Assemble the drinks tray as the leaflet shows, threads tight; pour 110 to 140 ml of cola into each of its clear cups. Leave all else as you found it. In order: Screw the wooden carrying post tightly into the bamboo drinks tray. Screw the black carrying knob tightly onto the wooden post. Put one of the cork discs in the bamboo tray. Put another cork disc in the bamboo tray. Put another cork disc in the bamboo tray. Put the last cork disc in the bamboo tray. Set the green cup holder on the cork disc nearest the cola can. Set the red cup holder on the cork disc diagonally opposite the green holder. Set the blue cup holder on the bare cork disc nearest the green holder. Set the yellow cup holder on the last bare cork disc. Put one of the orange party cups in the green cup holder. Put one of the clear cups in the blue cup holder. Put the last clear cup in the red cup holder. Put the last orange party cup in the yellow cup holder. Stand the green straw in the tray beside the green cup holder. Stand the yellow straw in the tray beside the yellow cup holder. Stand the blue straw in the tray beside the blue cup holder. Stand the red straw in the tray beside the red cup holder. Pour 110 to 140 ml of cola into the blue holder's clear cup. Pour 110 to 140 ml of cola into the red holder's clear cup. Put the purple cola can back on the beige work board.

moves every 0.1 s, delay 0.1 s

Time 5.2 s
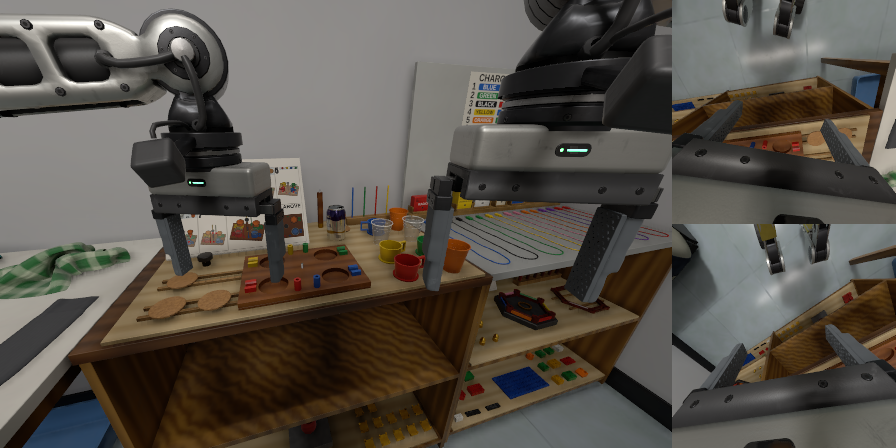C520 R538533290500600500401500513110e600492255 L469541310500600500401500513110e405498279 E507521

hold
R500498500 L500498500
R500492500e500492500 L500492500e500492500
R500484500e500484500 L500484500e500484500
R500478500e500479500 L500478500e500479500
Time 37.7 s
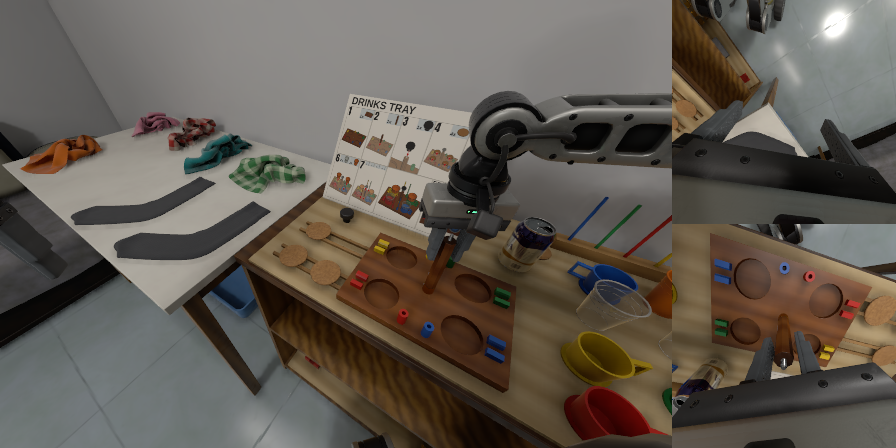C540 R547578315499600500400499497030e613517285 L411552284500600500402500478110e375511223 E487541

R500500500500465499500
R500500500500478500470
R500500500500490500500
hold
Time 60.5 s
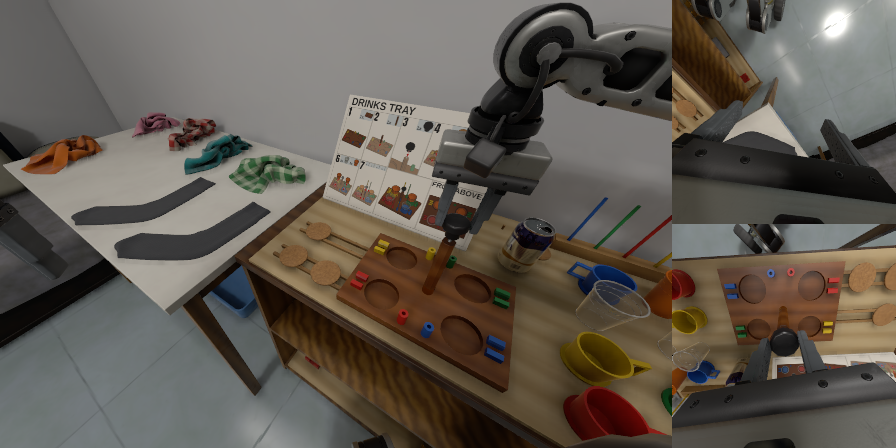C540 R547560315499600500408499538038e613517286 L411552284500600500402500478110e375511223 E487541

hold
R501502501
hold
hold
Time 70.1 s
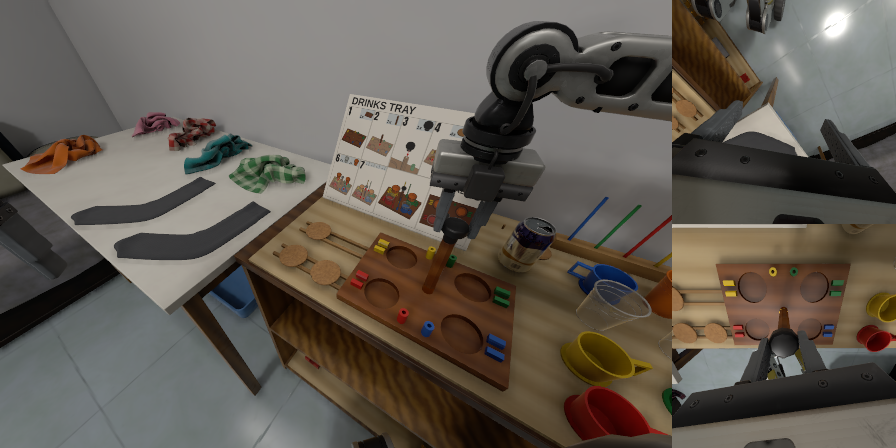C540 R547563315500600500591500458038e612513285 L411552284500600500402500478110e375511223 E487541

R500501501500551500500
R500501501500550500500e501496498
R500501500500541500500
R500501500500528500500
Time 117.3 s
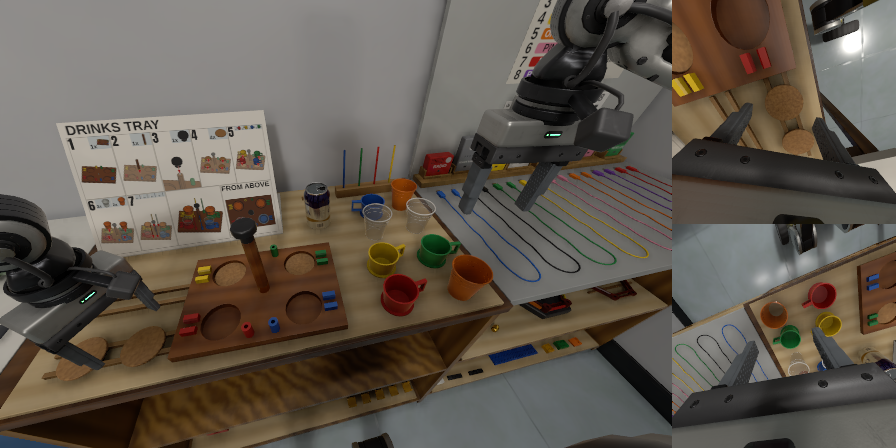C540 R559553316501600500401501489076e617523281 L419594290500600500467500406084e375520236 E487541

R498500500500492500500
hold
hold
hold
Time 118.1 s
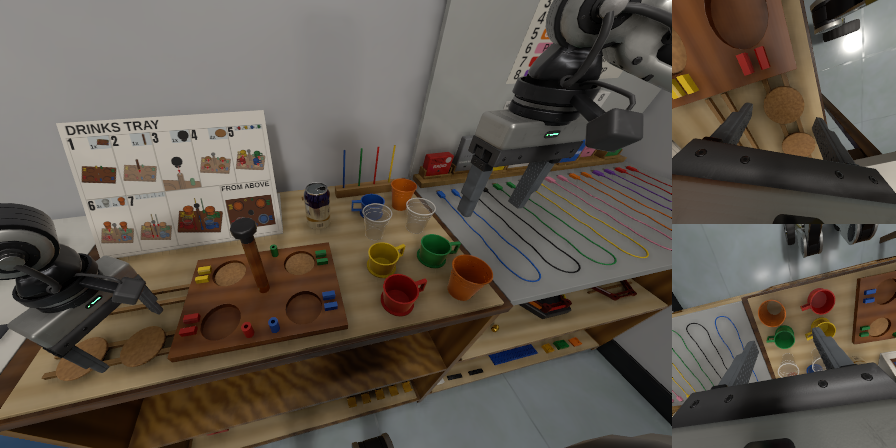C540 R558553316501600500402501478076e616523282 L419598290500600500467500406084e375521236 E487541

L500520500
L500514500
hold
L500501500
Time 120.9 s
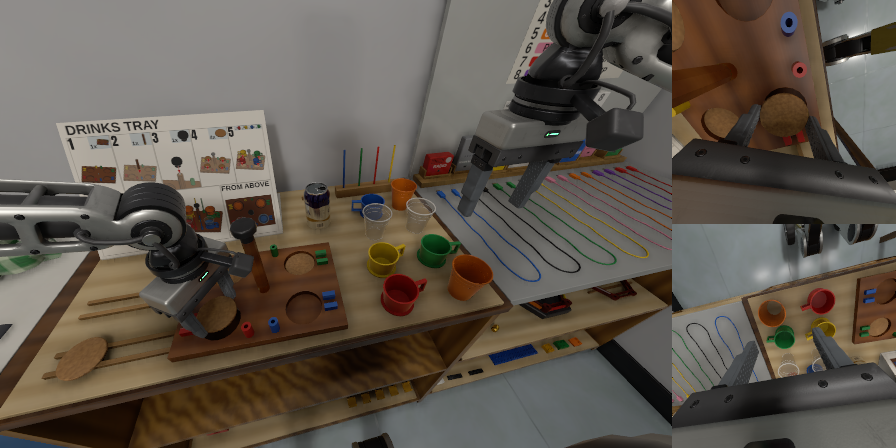C540 R558553316501600500402501478076e616523282 L449598300500600500467500406064e391518265 E487541

L499511500
L499512500
L499510500
L499506500500500500512
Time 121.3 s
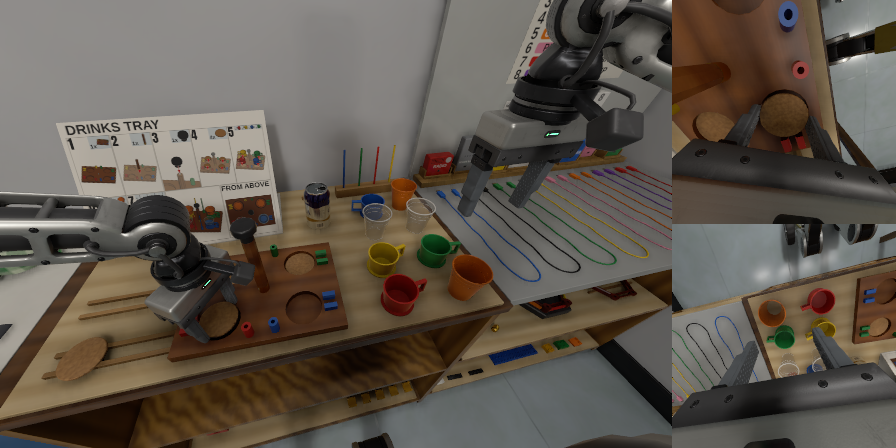C540 R558553316501600500402501478076e616523282 L449602299500600500467500406064e391520265 E487541

L500503500
hold
hold
hold
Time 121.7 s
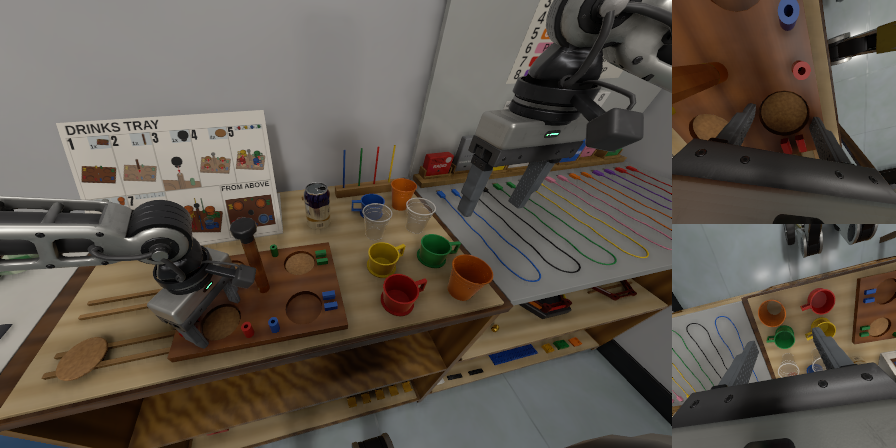C540 R558553316501600500402501478076e616523282 L449603299500600500467500406076e391521265 E487541

hold
L500493500500500500508
L498485500
L492478498500503500500
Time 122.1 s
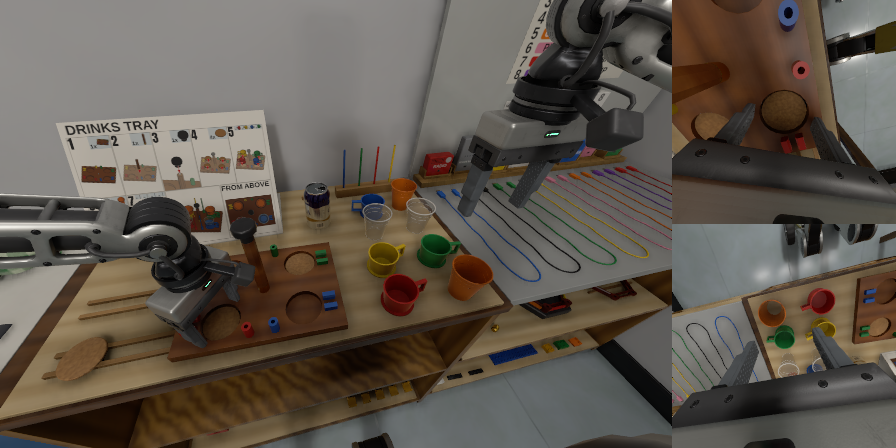C540 R558553316501600500402501478076e616523282 L449601299500600500467500406084e391521265 E487541

L485476495500506500500
L471484491500509500500
L458494488500512500500
L449499486500515500500e474505454
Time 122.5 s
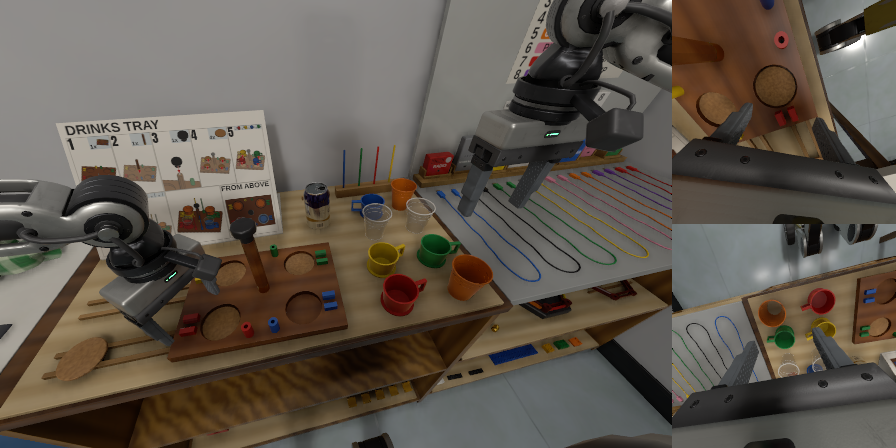C540 R558553316500600500402500478076e616523282 L439593297500600500457500410084e385518257 E487541

L447501485500517500500e477506451
L446502484500518500500e482508451
L446502484499517501500e486511453
Re500497499 L450501486500514501500
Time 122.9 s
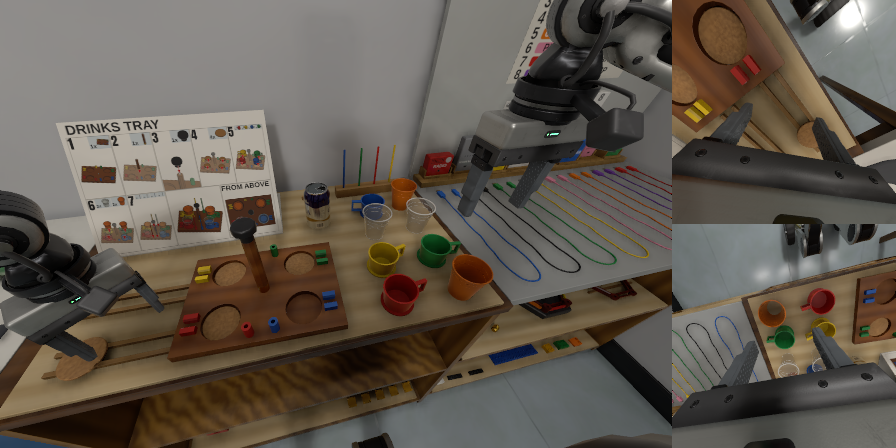C540 R558553316500600500402500478076e616523282 L416594290501600501436501424084e375520235 E487541

L455501488500512500500
L467501491500508500500
L480501494500504501500
L490500498
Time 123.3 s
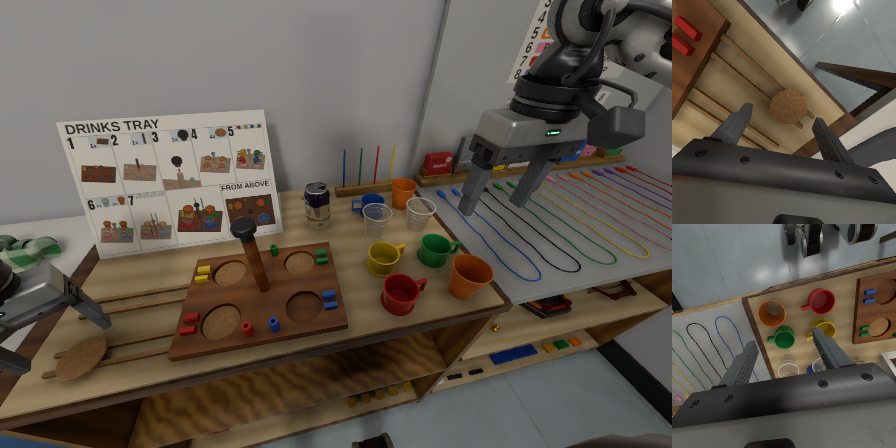C540 R558552316501600500402501478076e616522282 L399594285501600501425501434084e372526219 E487541

hold
hold
hold
hold
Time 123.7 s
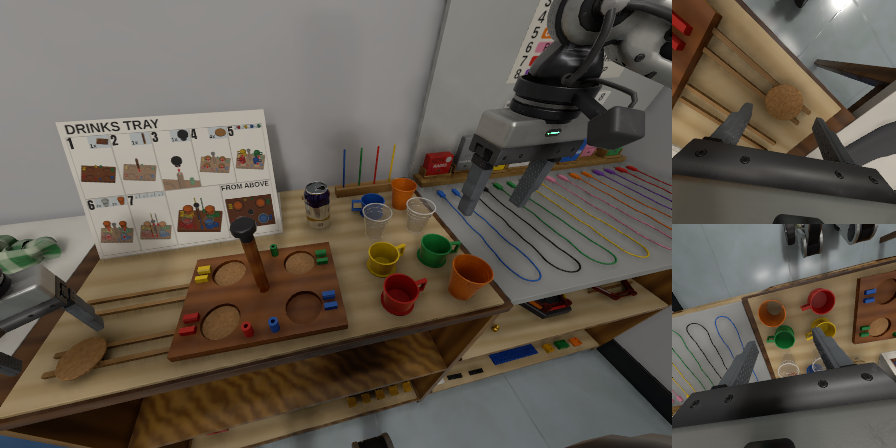C540 R558552316501600500402501478076e616522282 L397594285500600501424501434084e372526218 E487541

L500506500
L500512500
L500519500499500500500
L500523500
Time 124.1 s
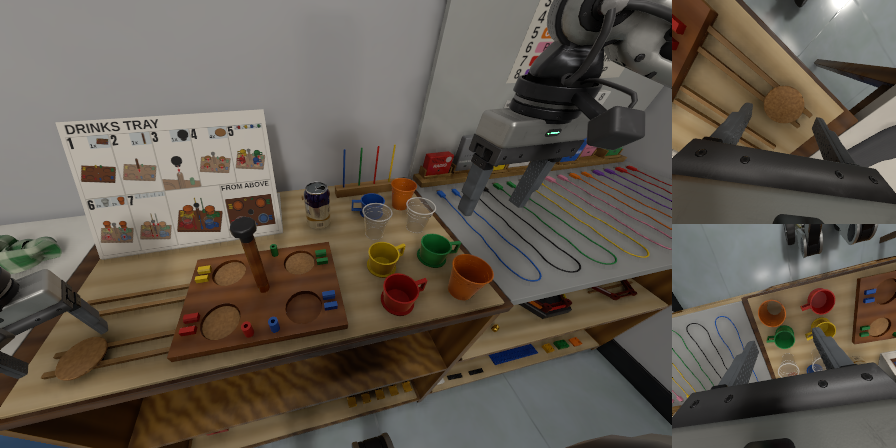C540 R558552316501600500402501478076e616522282 L397597285500600500424500435084e372526219 E487541

L500520500
L500513500
L500506500
L500502500
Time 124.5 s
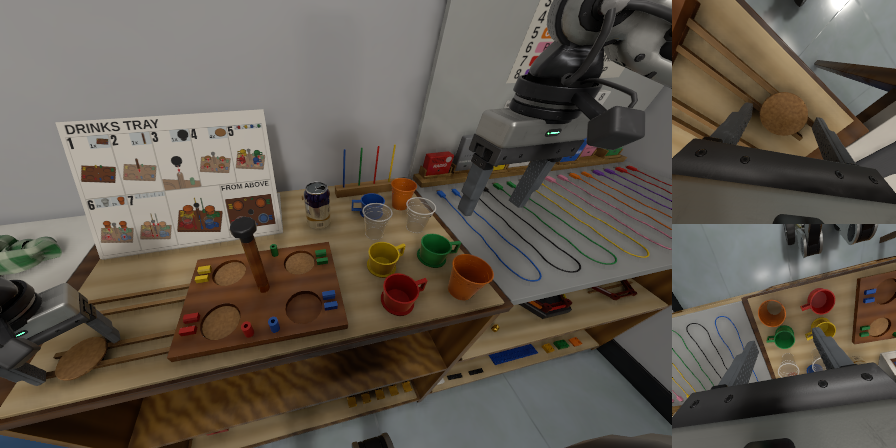C540 R558552316501600500402501478076e616522282 L397605285500600500424500435084e372528221 E487541

hold
L500500500500500500474
hold
hold
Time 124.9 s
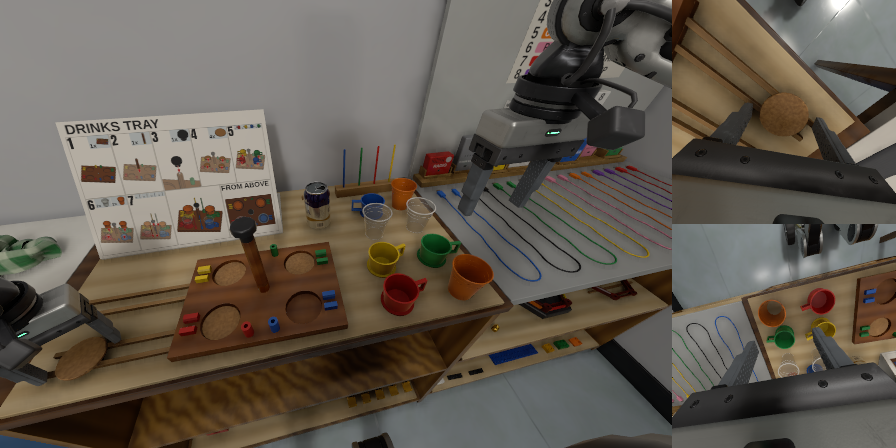C540 R558552316501600500402501478076e616522282 L397605285500600500424500435084e372528221 E487541

hold
hold
hold
hold
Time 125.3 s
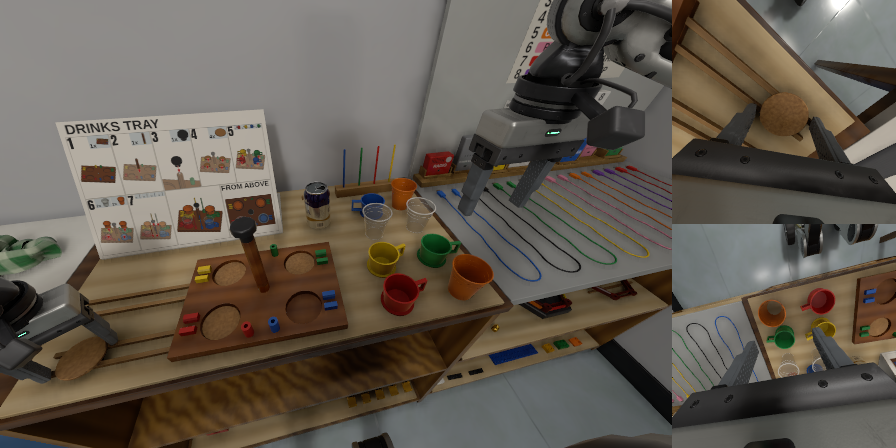C540 R558552316501600500402501478076e616522282 L397605285500600500424500435064e372528221 E487541

hold
hold
hold
L500493500500500500490
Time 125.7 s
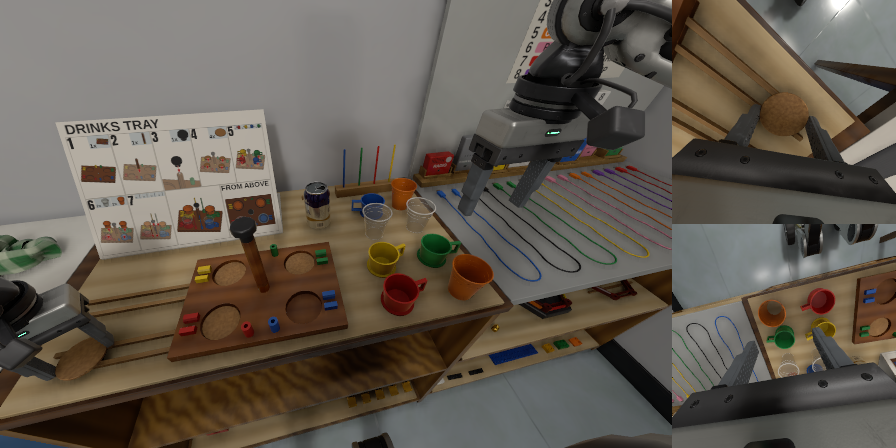C540 R558552316501600500402501478076e616522282 L397605285500600500424500435064e372528221 E487541

L501484499500499500500
L506471498500497500500
L513462496500495500500
L526465491500493500500
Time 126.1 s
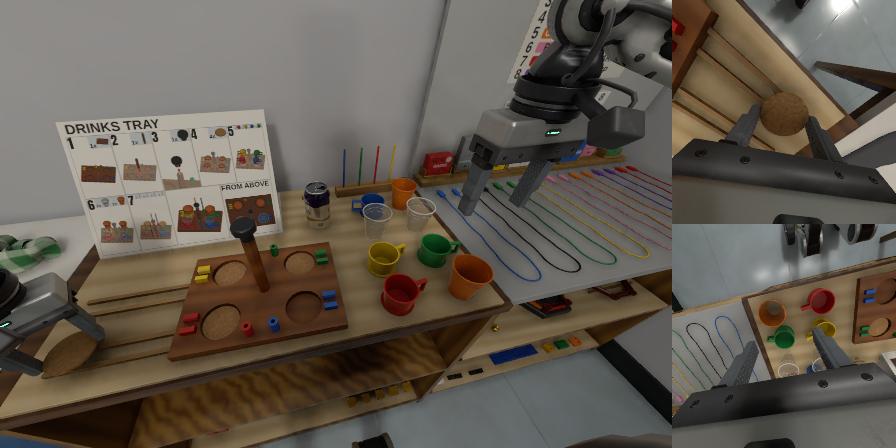C540 R558552316501600500402501478076e616522282 L399596284500600500426500432064e372527219 E487541

L537474487500492500500
L539485487500492500500
L538495491499492499500
L538500501499491499500
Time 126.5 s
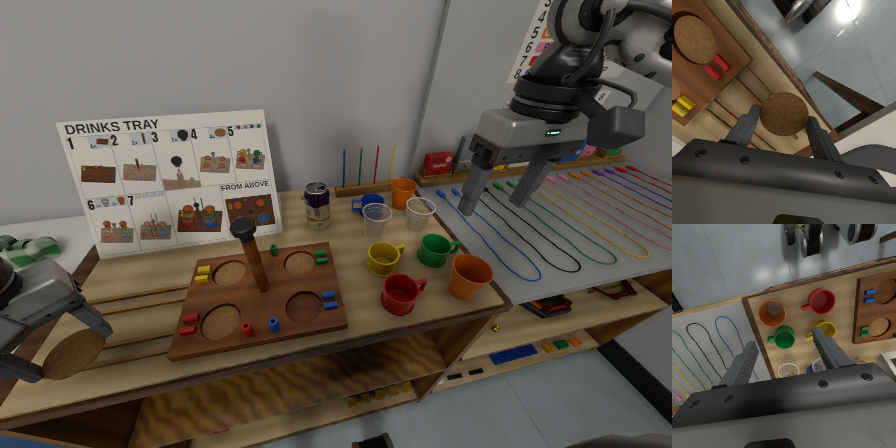C540 R558552316501600500402501478076e616522282 L414586279499600501435500424064e372525220 E487541

L540500511500490500500e508483542
L547500514500489500500e514479551
L553500512500488499500
L556500508500488499500
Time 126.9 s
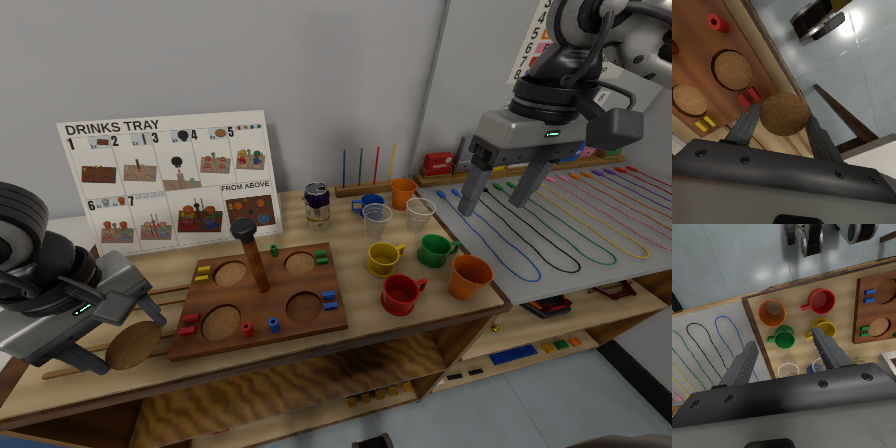C540 R558553316501600500402501478076e616522282 L433586283499600500448499415064e376518237 E487541

L556500503501488499500
L552500498501488499500
L547500496500489499500e532490538
L537500501500490499500
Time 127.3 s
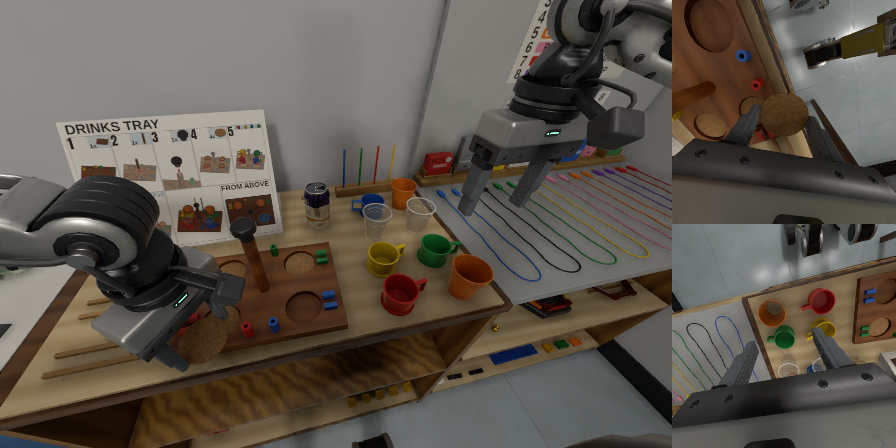C540 R558553316501600500402501478076e616522282 L457586284500600500464500407064e389513260 E487541

L528500509500491499500
L528500521500491499500
L533500532500491500500
L536501538500491500500
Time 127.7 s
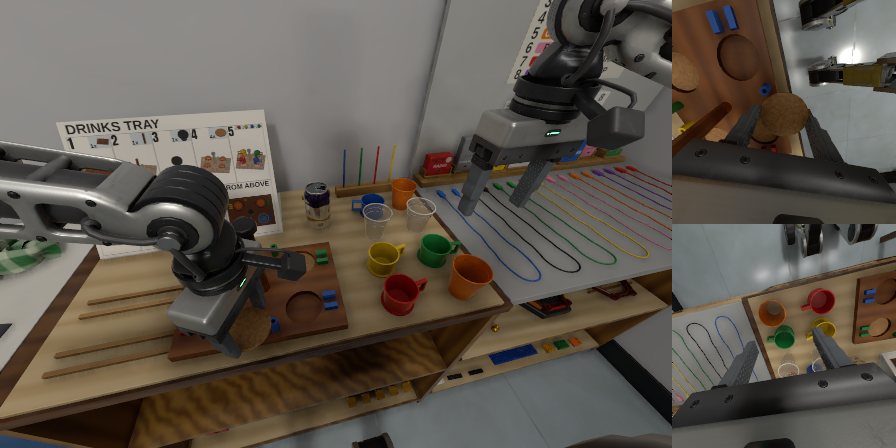C540 R558552316501600500402501478076e616522282 L471586290500600500478500403064e401511272 E487541

L535505538501491500500
L528515531501492500500
L519523522501494500500e524512514
L509524512501497499500e514511508
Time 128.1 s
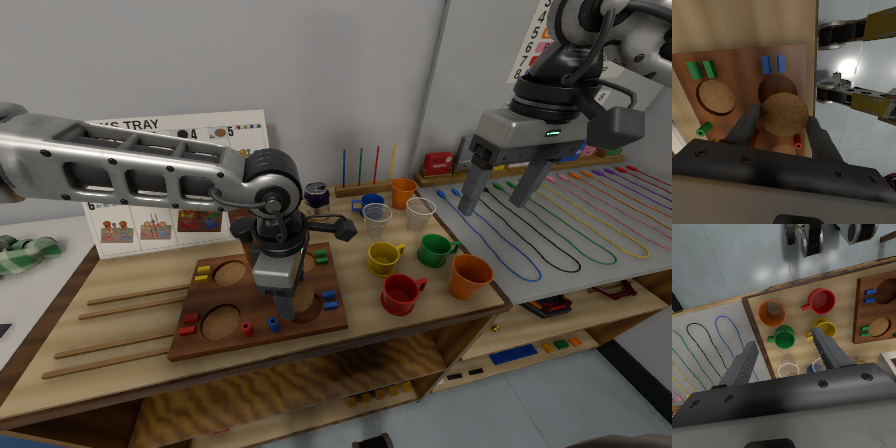C540 R558553316501600500402501478076e616522282 L484591304499600499490499400064e417515283 E487541

L503518505501498499500
L500510501
hold
hold
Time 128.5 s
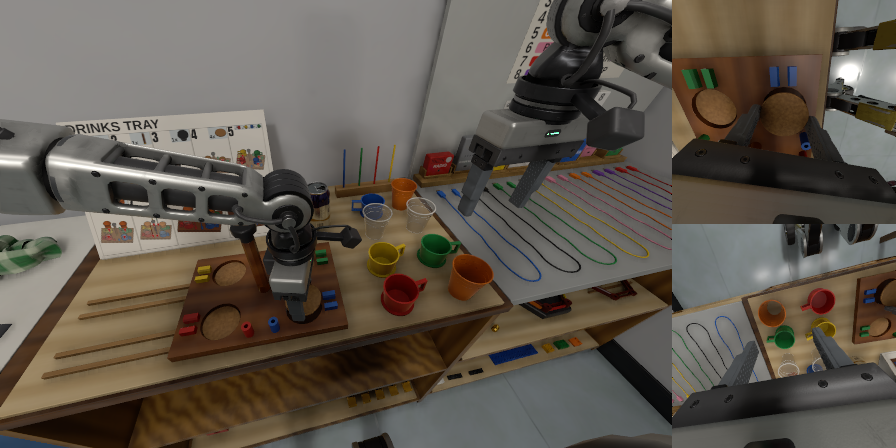C540 R558553316501600500402501478076e616522282 L486597306500600500493500400064e421518285 E487541

hold
hold
L499503500
L499508500
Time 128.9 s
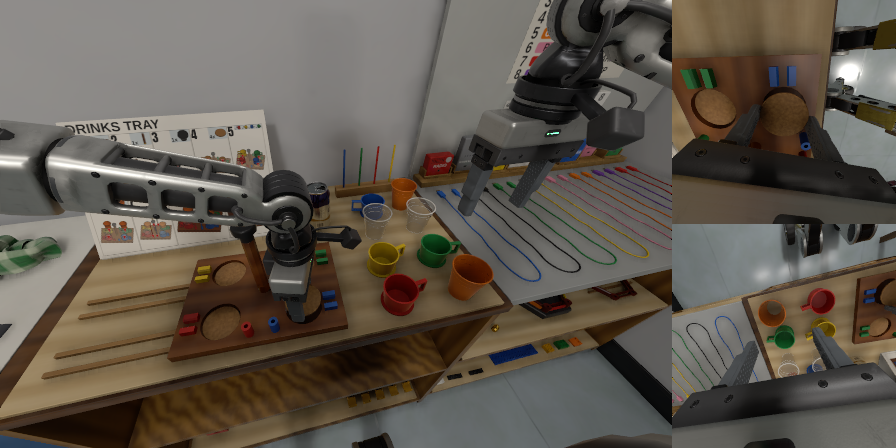C540 R558553316501600500402501478076e616522282 L486597306500600500493501400064e421518285 E487541

L499511500
L499512500
L500510499
L500507500499500500512
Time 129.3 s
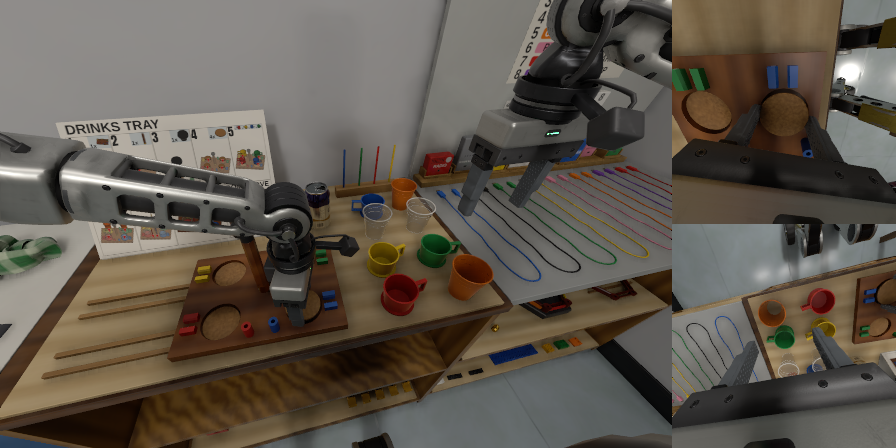C540 R558553316501600500402501478076e616522282 L485602306500600500493500400064e421521285 E487541

L500503500
hold
hold
hold
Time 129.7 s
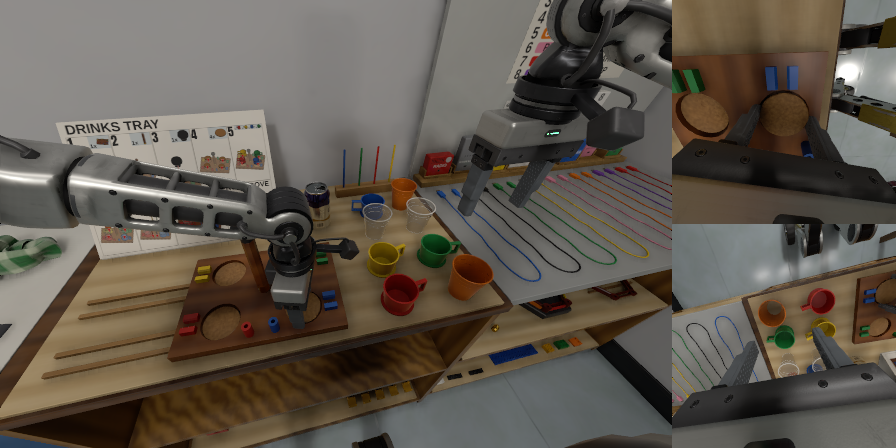C540 R558553316501600500402501478076e616522282 L486603306500600499493500400064e421522286 E487541

hold
hold
hold
R500503502500504500506 L500493500
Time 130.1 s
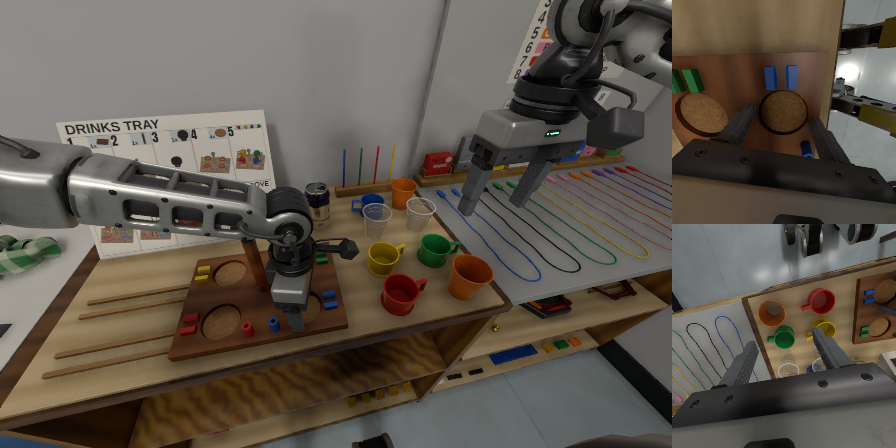C540 R558553316501600500402501478076e616522282 L486603306500600500493500400076e421522286 E487541

R500508505500508500500 L500483500500501500500
R500514508500516500500 L500468500500505500500
R500518510500524500500 L500455500500509500500
R500520512500530500500 L500447500500513500500
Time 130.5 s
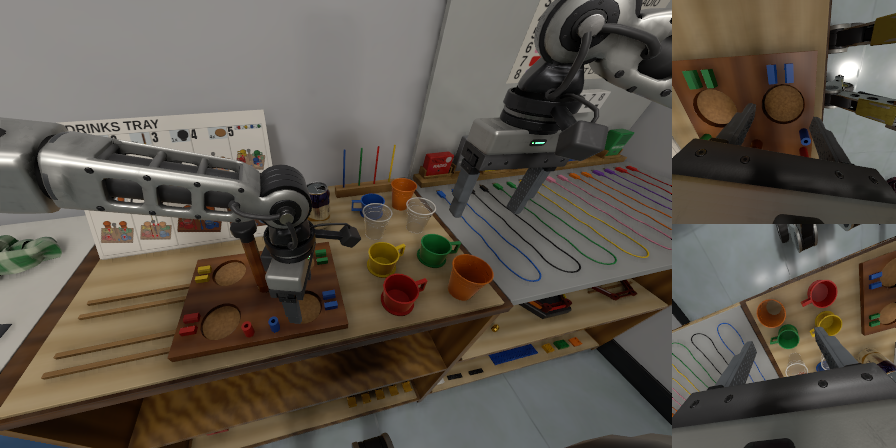C540 R558557319501600500400501496082e616523282 L486593306500600500488500401076e420518285 E487541

R500520512500534500500 L499444500500516500500
R500519512500535500500 L496443499500518500500
R500518511501536500500 L490444497500519500500e490477487
R499517510501536500500 L478451493500520500500e481480482
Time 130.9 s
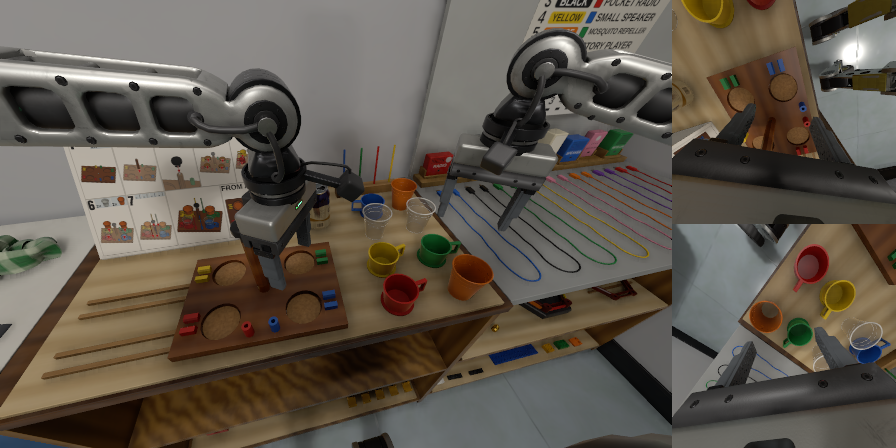C540 R558566324501600499411501546082e615525283 L484568306501600500463500407076e417508281 E487541

R499516510500536500500 L465460489499522500500
R500516510500536500500 L454475486499523500500
R500516510500536500500e499501502 L447488485500523501500
R500517510501536500500e498501503 L444495483500522501500
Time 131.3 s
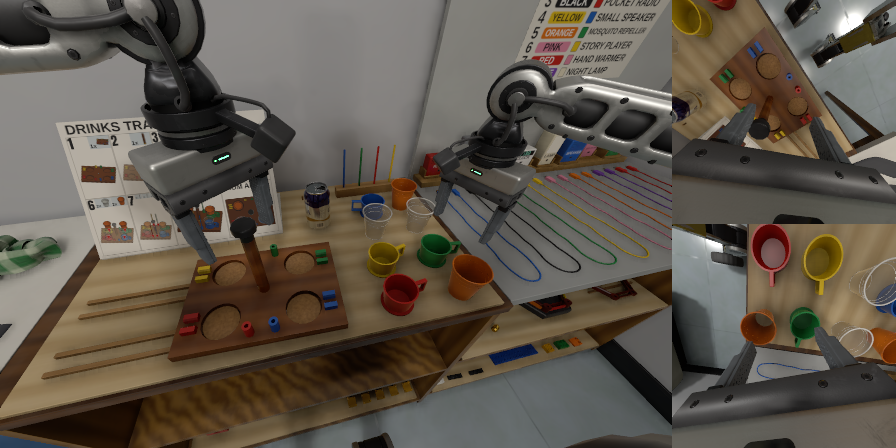C540 R558573329501600499449501586082e614527285 L468553301501600500435501424076e405503271 E487541

R500517510501536500500e498503503 L444499483500522500500
R500517510500536500500e497504504 L444502483499522500500
R500517511500536500500e496503505 L443502483499521501500
R500519512500536500500 L443501483500519501500
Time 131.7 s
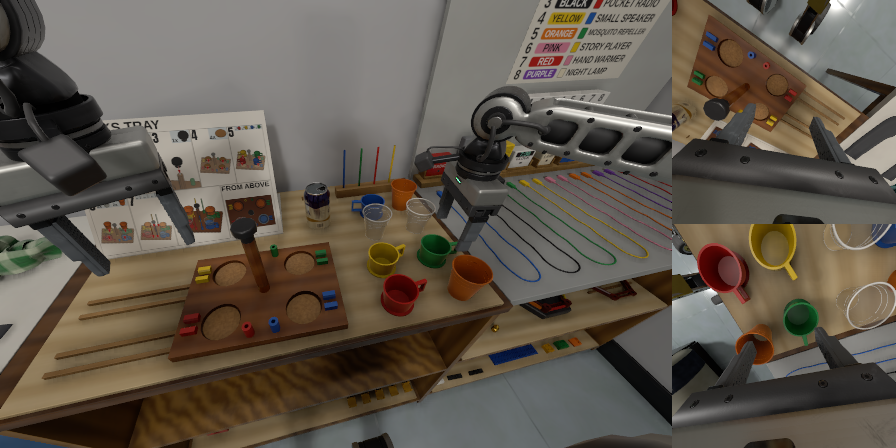C540 R558581333500600499501501600082e613528287 L443552293501600500413501450076e387509255 E487541

R500520512501535500500 L444501483500517501500
R500520512501531500500 L447502484499514501500
R500519511500527500500 L452502486499512501500
R500514509500519500500 L465501490500508501500
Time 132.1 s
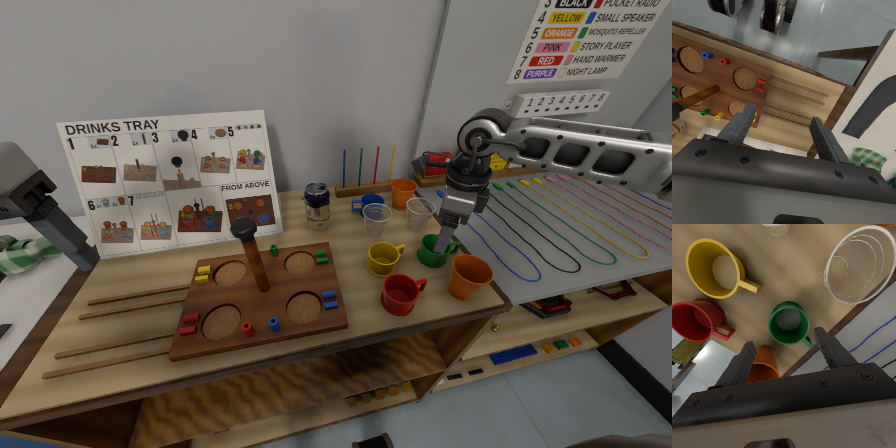C540 R558589338500600500549500587082e611530289 L420552286501600500404501473076e376517235 E487541

R500509506501511500500 L478501494500504501500
R500505503501505500500 L489501497
hold
R500500500
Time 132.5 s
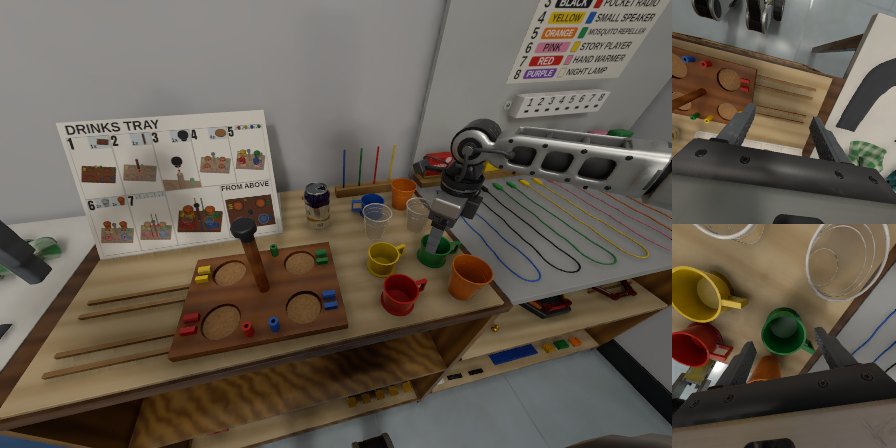C540 R558593341500600500562500578082e610532291 L411553284500600500402500479076e373521227 E487541

hold
hold
R500505500
R500511500
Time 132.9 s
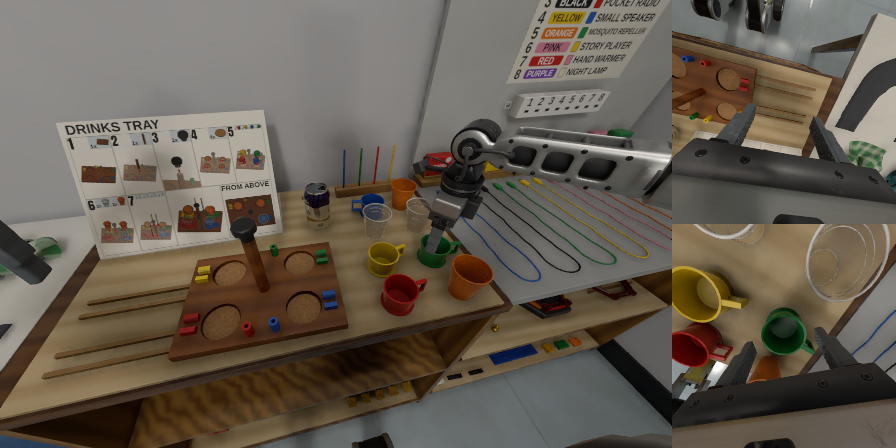C540 R558593341500600500562500579082e610532291 L411553284500600500402500478076e373520227 E487541

R500518500
R500521500499501500500
R501519500
R500513500
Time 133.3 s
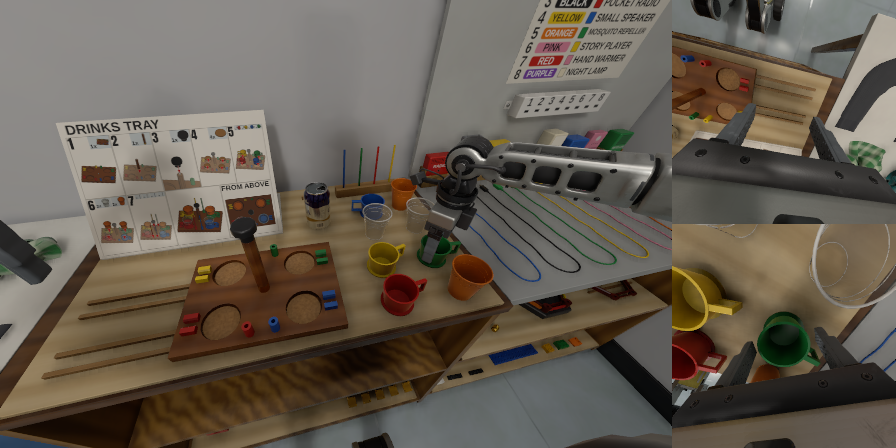C540 R558601341500600499562500578082e609534291 L411553284500600500402500478076e373520227 E487541

R500506499
hold
R500500500
R500500500501500500474
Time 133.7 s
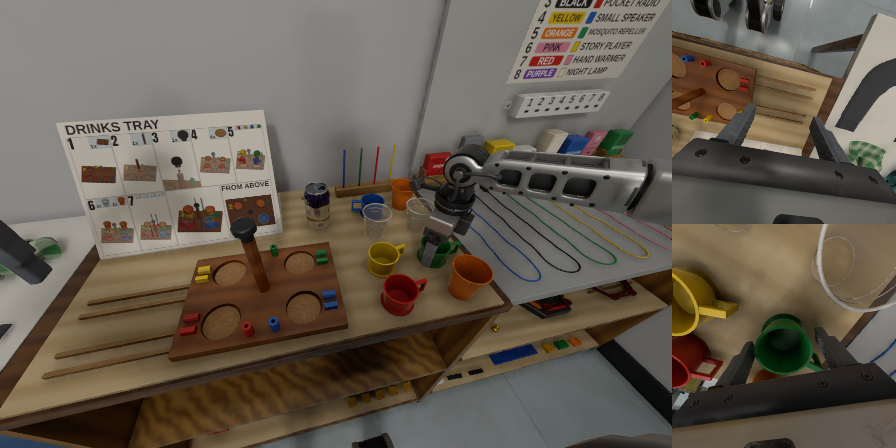C540 R558604340500600499562500578082e609535292 L411553284500600500402500478076e373520227 E487541

hold
hold
hold
hold
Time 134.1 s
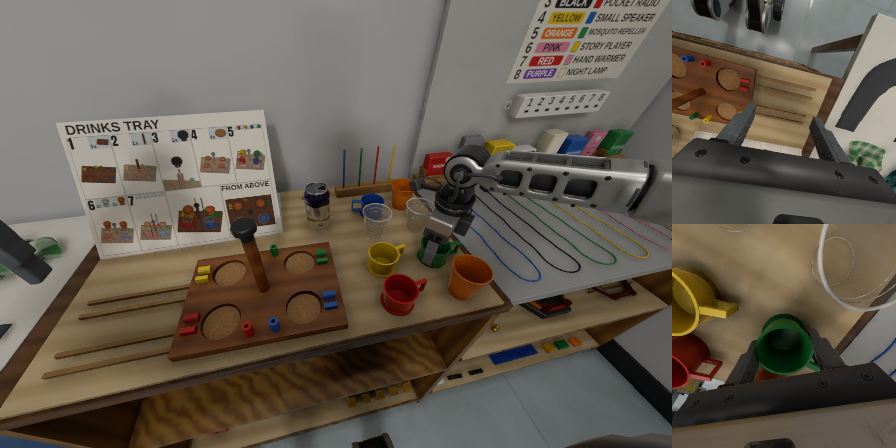C540 R558604340500600500562500578065e609535291 L411553284500600500402500478076e373520227 E487541

hold
R500492501
R498483500
R491471499500499500500e498489503
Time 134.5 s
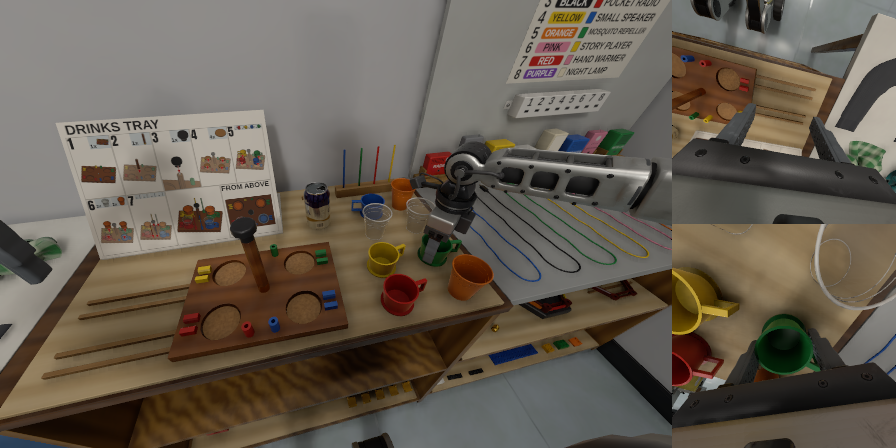C540 R558601341500600500563500578065e609535291 L411553284500600500402500478076e373520227 E487541

R482465498e493487508
R467472497499499500500e484490515
R454484496499499500500e474493523
R446493495500499500500
